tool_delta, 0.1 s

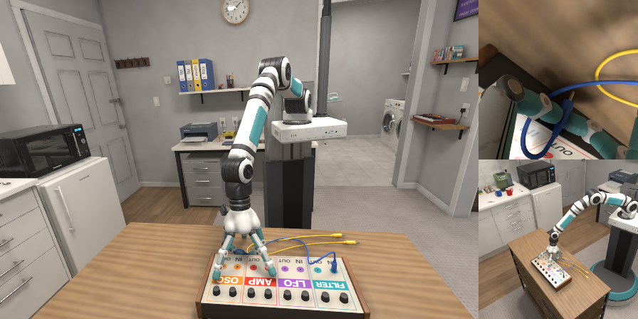R -18 475 512, 1 97 -24, 95 -9 -30, 77, tips 0 -7 129, 112 -36 129, 5 14 134, -69 95 130, -110 -36 130. Base. Camera 505, -2 33 95, 100 7 0

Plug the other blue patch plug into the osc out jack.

R500500498500500500485t500510491i500500500m494483487r500500500l498499498 B500500500
